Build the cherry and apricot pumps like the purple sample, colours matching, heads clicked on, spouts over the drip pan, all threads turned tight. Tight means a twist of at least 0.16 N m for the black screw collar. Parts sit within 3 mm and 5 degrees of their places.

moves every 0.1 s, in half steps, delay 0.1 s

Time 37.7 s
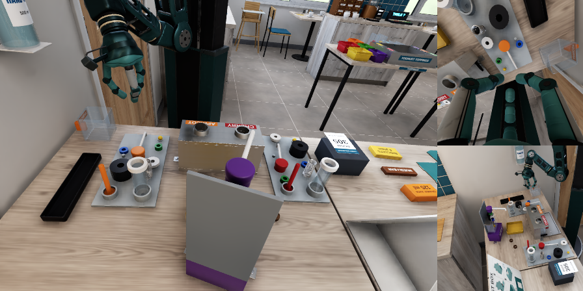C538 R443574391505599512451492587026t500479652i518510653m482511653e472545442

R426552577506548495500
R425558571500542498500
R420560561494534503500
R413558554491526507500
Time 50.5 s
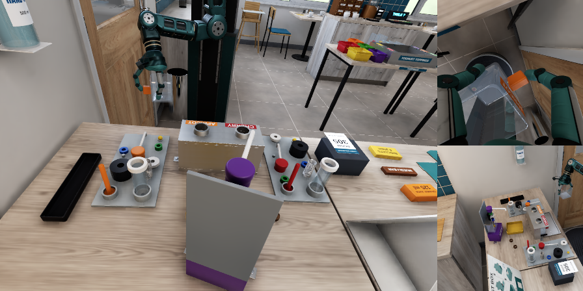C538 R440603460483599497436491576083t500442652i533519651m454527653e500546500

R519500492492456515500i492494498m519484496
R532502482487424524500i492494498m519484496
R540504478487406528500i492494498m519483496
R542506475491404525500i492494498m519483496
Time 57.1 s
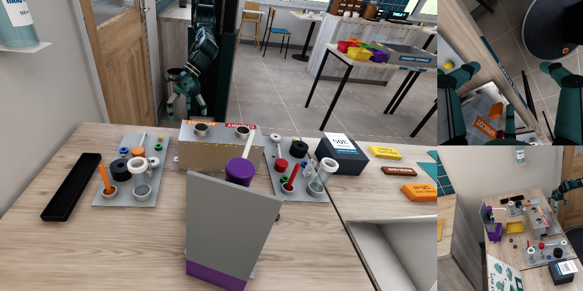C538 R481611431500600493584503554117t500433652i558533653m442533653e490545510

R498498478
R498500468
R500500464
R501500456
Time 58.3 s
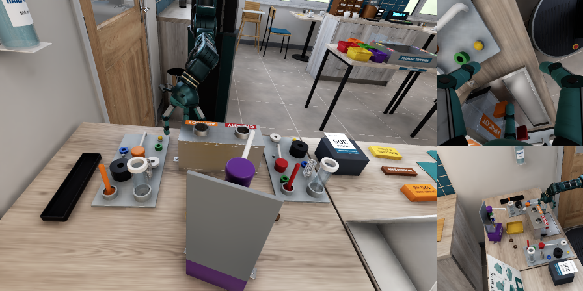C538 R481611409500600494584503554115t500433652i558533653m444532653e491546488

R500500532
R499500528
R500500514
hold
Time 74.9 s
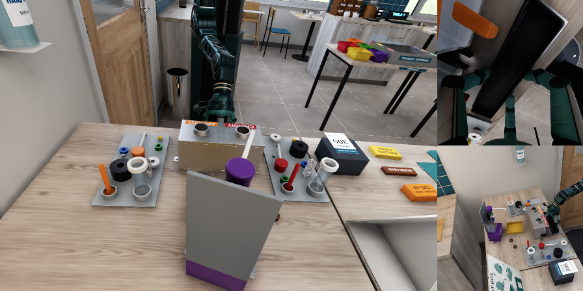C538 R511618414501600498499502600062t500453653i531518651m469518651e490546494

Rt500503499i506503501m494503501
Rt500496499i514508501m486508501
Rt500495499i515509501m485509501
Rt500495500i515509501m486508500
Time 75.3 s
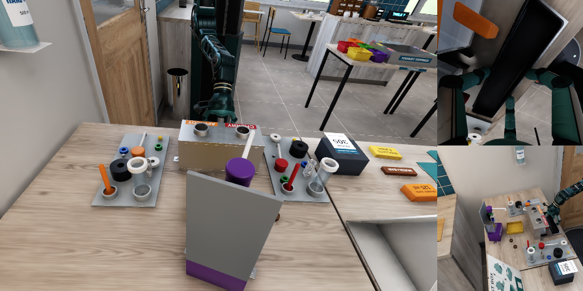C538 R511618414501600498499502600075t500451652i537521652m462522652e490546494

R500498500t500498500i511506500m495503500
R500488502i507504500m499500500
R500474504i499500500
R499470512i496498500
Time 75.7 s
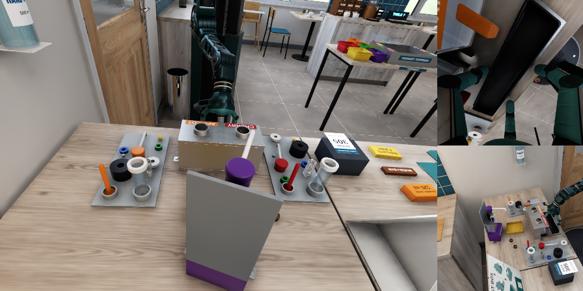C538 R511616414501600498499502600093t500447652i550529652m454527652e490546494

R498472518
R500484514
hold
hold
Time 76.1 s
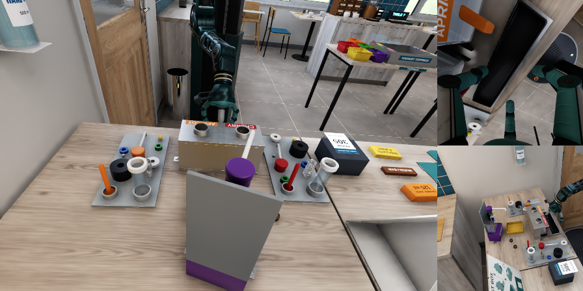C538 R511612417501600497499503600089t500448652i546527652m454527652e489546498

R500500498
hold
hold
R483490512500506500500t500506500i495497500m505497500
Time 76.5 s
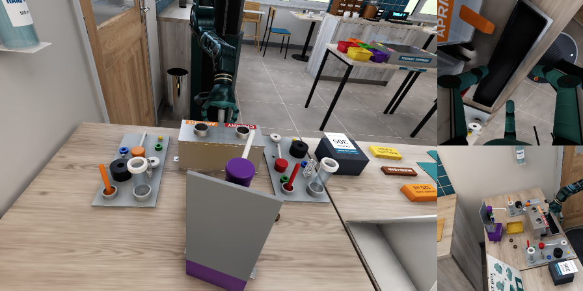C538 R511612417501600498499502600089t500448652i546526652m454527652e489546497

R462478524500514500500t500511500i490494500m510494500
R441466535500524500500t500512500i489494500m510494500
R426458536502532500500t500510500i490494500m510494500
R417452531502540500500t500504499i495497499m505497499
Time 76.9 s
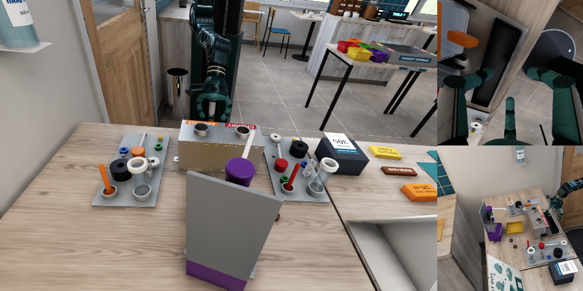C538 R503607422501600497511502599068t500459652i536521652m463521652e487546503

R414448522502544502500t500501500i499500500m501499500
R413446510502544502500t500501500i499499500m502499500
R411444500502544502500t500507499i492495498m509495498
R410444490502544502500t500501501i499500501m501499501
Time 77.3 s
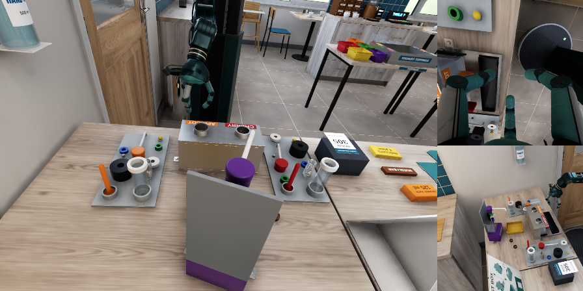C538 R483594426501600498544501590056t500463652i532518652m469518652e491545508

R411444480502542502500t500503500i496498500m504498499
R414444467502538502500t500498501i503502501m497502501
R417446459502534502500
R424450452500528502500
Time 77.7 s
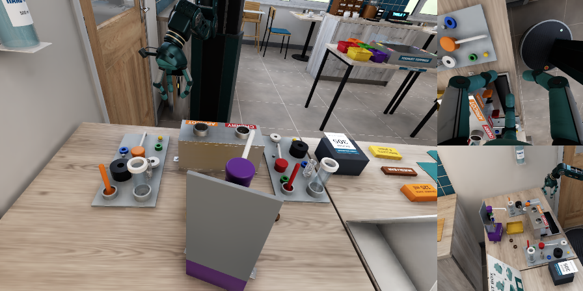C538 R467584421501600499565500576054t500464652i530517652m470517652e492546499

R432454447500522502500
R449464453502514502500
R464474464502510500500
R482486480
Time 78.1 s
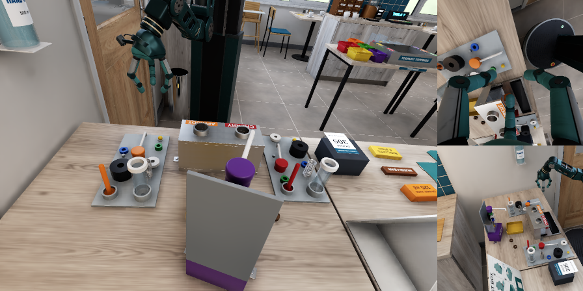C538 R454576412500600500575500566057t500464652i532518652m468518652e487546482

hold
hold
hold
hold
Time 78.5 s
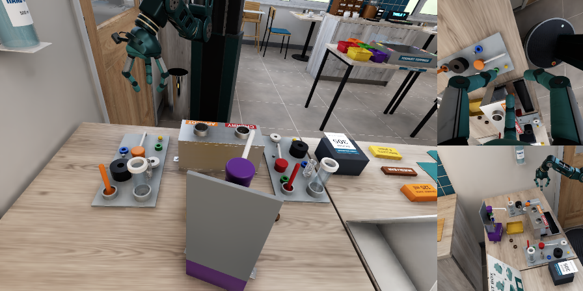C538 R453575410500600500576500565057t500464652i532518652m468518652e485545478

B501500501
B506500509
B515500523
B527501541
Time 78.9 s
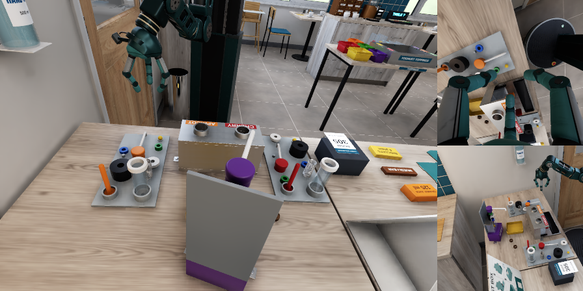C538 R454574409500600500575500566057t500464652i532518652m468518652e486545477

R501504492 B537502555
B544503566
B548503571
R502500498 B549503572
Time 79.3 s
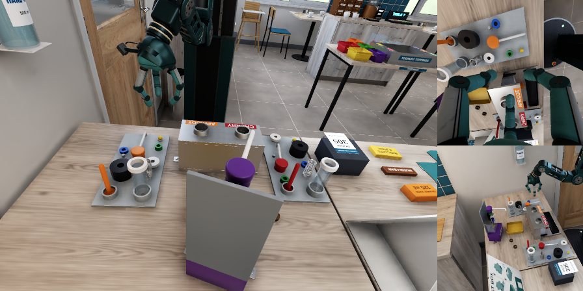C538 R468575387500600500563500577057t500464652i532518652m468518652e488545463

B546503568
B541503562
B534502551
B524501534
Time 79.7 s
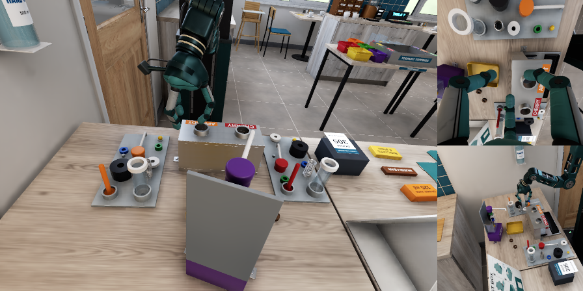C538 R489575366500600500547500588057t500464652i532518652m468518652e494545443

R498498504 B513501517
hold
hold
R497498506
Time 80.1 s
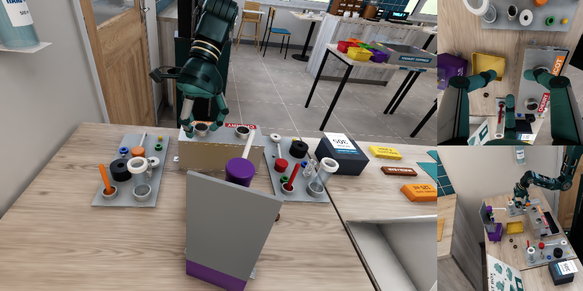C538 R494575361500600500543500590057t500464652i532518652m468518652e497545436

hold
hold
hold
hold
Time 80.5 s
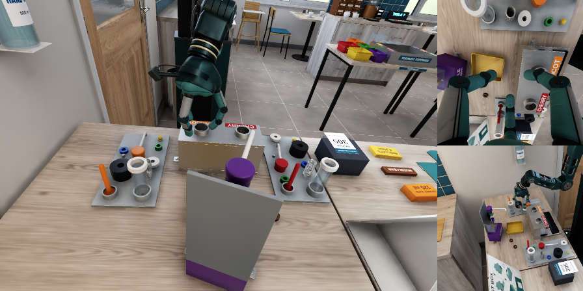C538 R494575361500600500543500590057t500464652i532518652m468518652e496545437

hold
R496500500 B500500500
R483504490500506500500
R463510478500514500500
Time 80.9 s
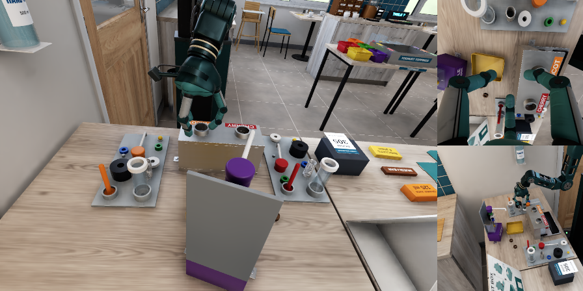C538 R494575361500600500543500590057t500464652i532518652m468518652e496545437

R442516464500522500500
R427520458500526500500
R418522453500528500500
R416522453500528502500
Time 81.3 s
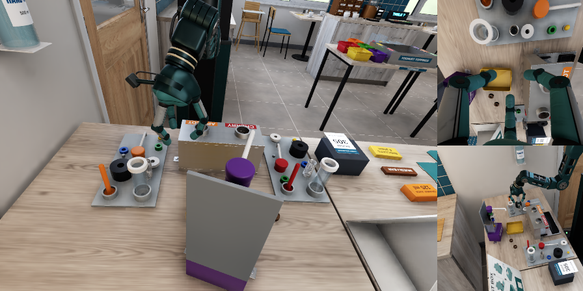C538 R481578354501600500557499582057t500464652i532518652m468518652e494544431

R420522452498526502500
R427520456498522502500
R440516464498518502500
R457510475498512500500
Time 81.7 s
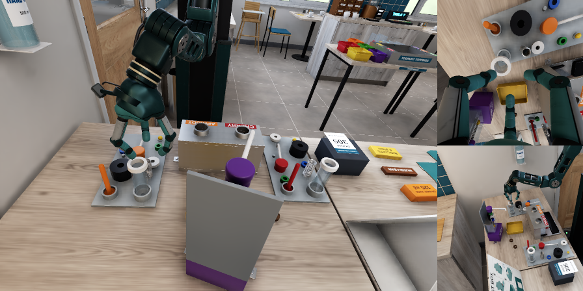C538 R465583344500600500571500571057t500464652i532518652m468518652e490541421

R477506488500506500500
hold
hold
R502498500
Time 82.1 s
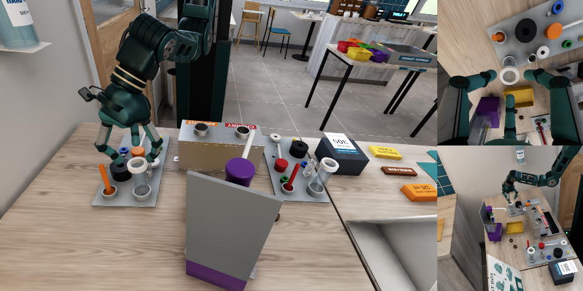C538 R460584342500600500574499568057t500464652i532518652m468518652e487539417

hold
hold
R500512498
R500526498498500500500
R502538500
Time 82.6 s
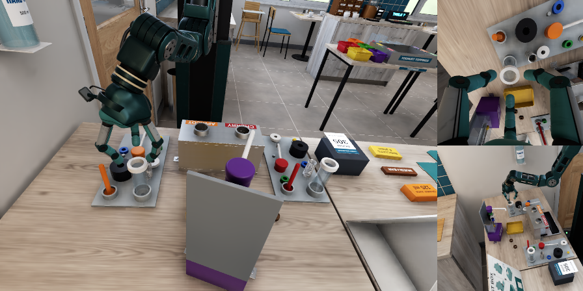C538 R461585342500600500574500568057t500464652i532518652m468518652e487539417

R502540500
R500528500
hold
hold
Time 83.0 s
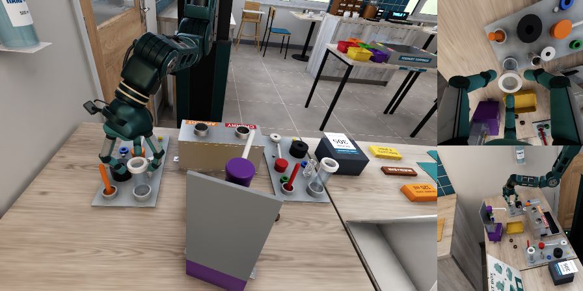C538 R461592341500600500573500568057t500464652i532518652m468518652e488539418

hold
Rt500505500i496498500m504498500
hold
Rt500505500m504498500
Rt500505500i497498500m504498500
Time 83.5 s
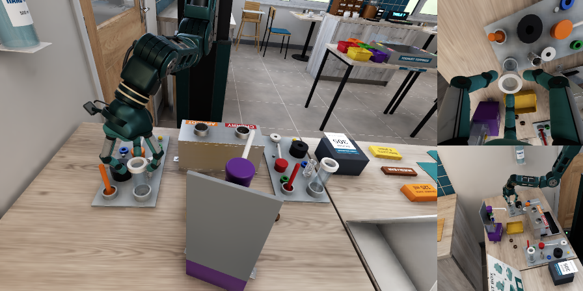C538 R461592341500600499574500568051t500467652i530517652m471517652e488539418

Rt500505500i497498500m504498500
Rt500505500i497498500m504498500
Rt500505500i497498500m504498500
Rt500499500i497498501m499500500
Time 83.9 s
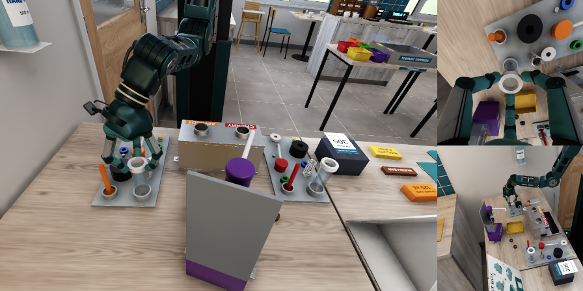C538 R461592341500600499574500568042t500473653i526515652m474515653e488539418

Rt500505498i494497498m507496497
Rt500515494i483490493m518489492
Rt500519492i480488490m522487489
hold
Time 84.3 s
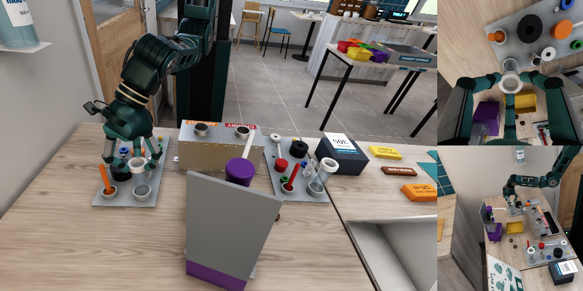C538 R461592341500600500574500568038t500474652i524514652m476514652e488539418

R500488500t500517493
R500466500t500516493
R502438504
R507416507500496500500
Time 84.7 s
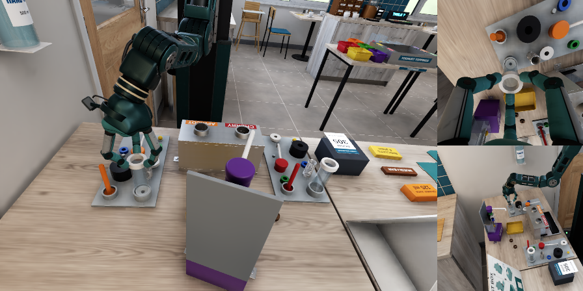C538 R461588341500600499574500568038t500474652i524514652m476514652e488539418

R518406520502492500500t500517492i479488489m522487489
R532410535502488500500t500520491i476486487m525486487
R544422550502484500500t500522490i474485485m527484485
R553434561500480500500t500523489i473484484m528483484
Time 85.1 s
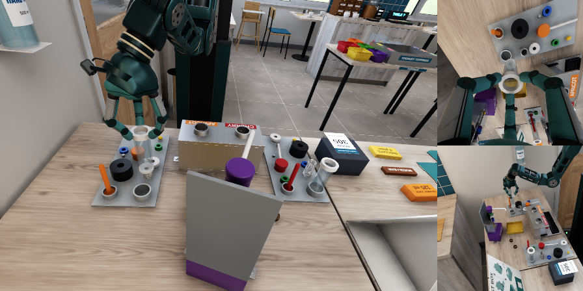C538 R465569347500600499569501572037t500475652i524514652m476514652e488539418

R560446568500478500500
R564458573502476500500
R567466575504474500500
R567474577502472498500
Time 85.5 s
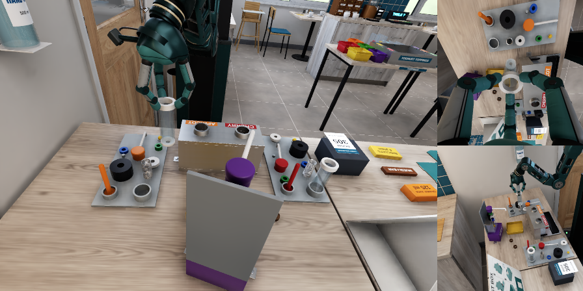C538 R478558361499600499557501582037t500475652i524514652m476514652e492542425

R567484577502470498500
R567492577502468500500
R558502566502472500500
R544512550502478498500
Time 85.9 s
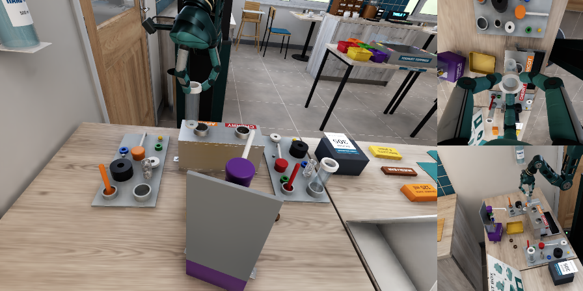C538 R491555376499600499538501593037t500475652i524514652m476514652e496545437

R525516527502486498500
R511510511
hold
Rt500520491i476486487m525485487
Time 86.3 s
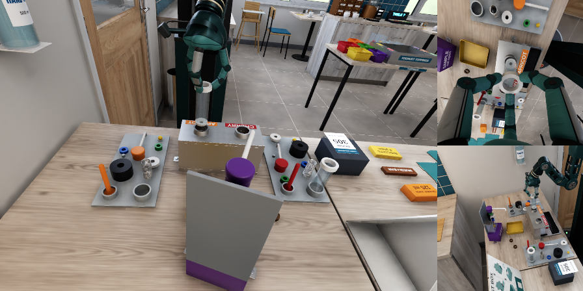C538 R496557381500600500530500595037t500475652i524514652m476514652e496546445

Rt500516493i481489490m520488490
R500502500m520488490
R500506498m520488490
R500512498m520488490
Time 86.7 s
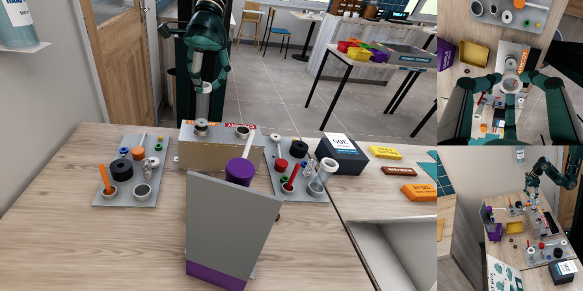C538 R496558381500600500530500595038t500474652i524514652m476514652e496546445

R500520498
R500524500500506500500
R500524500500522500500
R500524500500534500500
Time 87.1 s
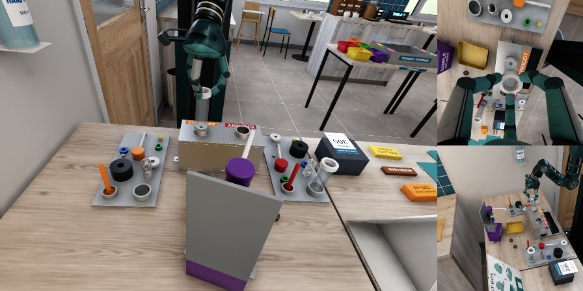C538 R496562381500600500533500594038t500474652i524514652m476514652e496546448

R500524500500538500500
R500524500500536500500i481489491m520487490
R500522500500536502500m520487490
R500524502500536502500m520487490
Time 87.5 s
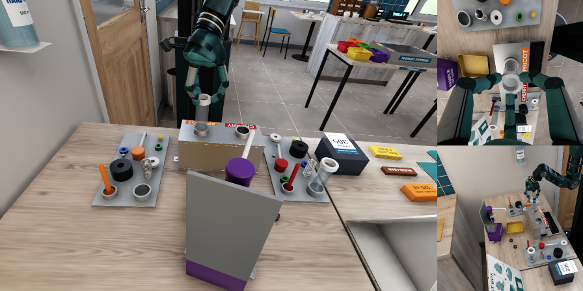C538 R496567381500600500559500581038t500474652i524514651m476514652e496546449

R500526502500536500500m520487490
R500542500500528500500
R500566500
R500578500
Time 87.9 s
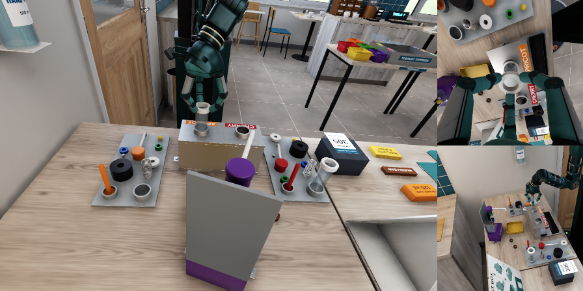C538 R496574381500600500573500568038t500474652i524514651m476514652e496546450

R500570502t500519492i478488489m523486488
R500548500t500521490i475486486m525484486
R500522500t500523489i473484485m528483484
Rm528483484
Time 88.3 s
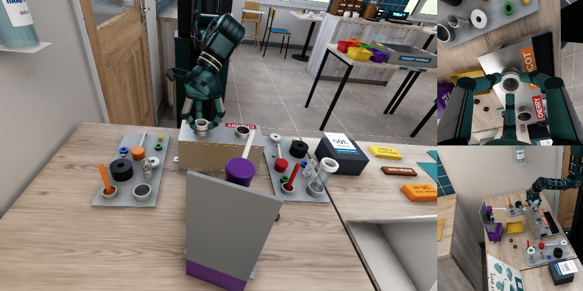C538 R496587381500600500573500568037t500475652i524514651m476514652e494546455

Rt500517493i479488490m521486490
R500500500t500516493i481489491m519487490
Rt500508497i490494496m510493496
Rt500501500i499500500m501500500
R500502500t500499500i501500500m499500500
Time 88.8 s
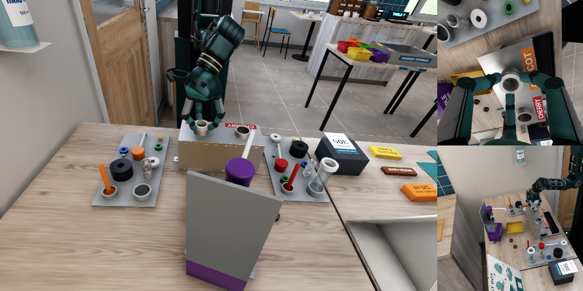C538 R496587381500600500573500568038t500474652i524514651m476514652e494546455

Rt500499500i501500500m499501500
R500500500t500498500i501501500m499501500
Rt500498500i502501500m498501500
Rt500491500i507504500m494504500
Rt500492500m495503500
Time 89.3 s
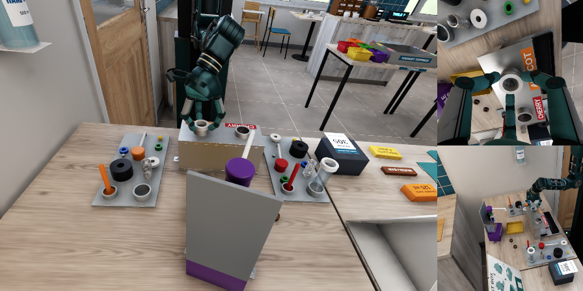C538 R496587381500600500573500568045t500471652i527516652m473516652e494546455

R498486498i503502500
R494464497
R471458491500508500500
R432474485500518500500
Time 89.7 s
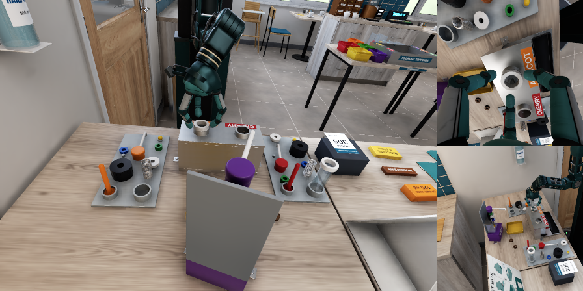C538 R495582380500600500574500568057t500463652i532518652m468518652e495546454

R404496488500524500500i500500501
R394514504500524500500
R400528527500522500500
R411540550500520502500
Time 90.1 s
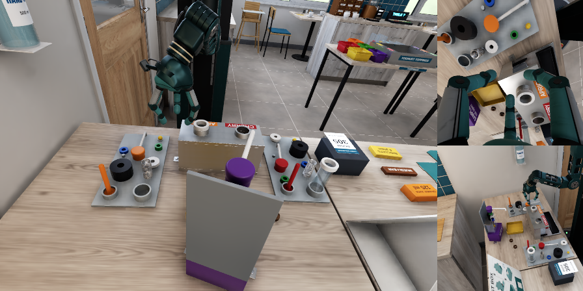C538 R476582380501600500584500555057t500463652i532518653m468518652e495546451

R429550566500518502500
R448560576500516502500
R466572576500512502500
R479580569500508502500
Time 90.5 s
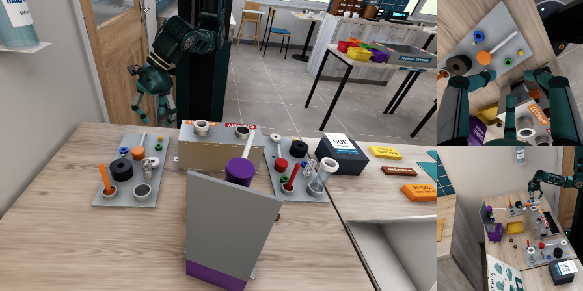C538 R462593393501600500590500544057t500463652i532518653m468518652e498546461

R490578553500506502500
R495568531
R500546514
R500522504
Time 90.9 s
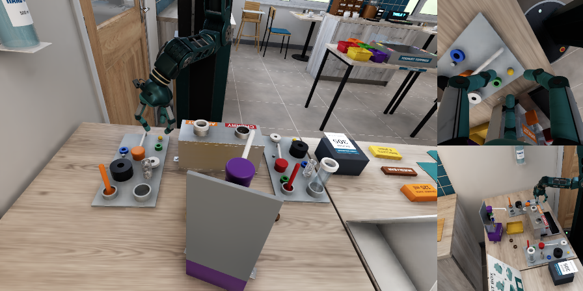C538 R460608403500600500591500541057t500463652i532518653m468518652e503544470

hold
hold
hold
R500514498t500506500i494497500m505497500
R498530498t500511500i489494500m510494500
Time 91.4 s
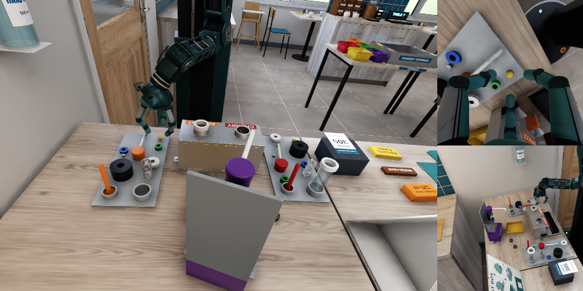C538 R460610403500600500591500541057t500463652i532518653m468518652e503544470

R498536498t500512500i489493500m510494500
R500530498t500502500i497498499m502499500
R500524500t500505498i493496497m506496498
R500518500t500503500i498499500m504498500
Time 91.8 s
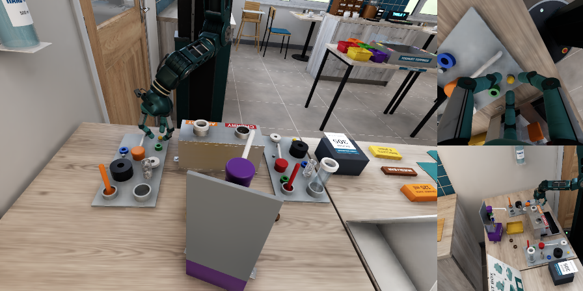C538 R460616403500600500591500541035t500474653i522512653m477513653e503544469

R500510500t500504499i495497499m504497499
Rt500505499i493496498m506497498
Rt500499500i501500500m500500501
Rt500502500i498499499m503498499
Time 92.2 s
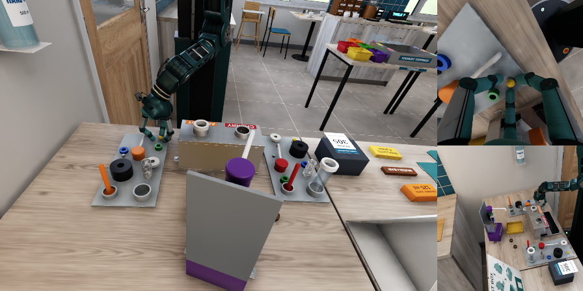C538 R460619403500600500591500541025t500478651i517510651m482511651e503545468

Rt500500502i501501502m499500502
Rt500503501i498499502m503498501
Rt500504501i498499501
Rt500505500i496498500m504497500
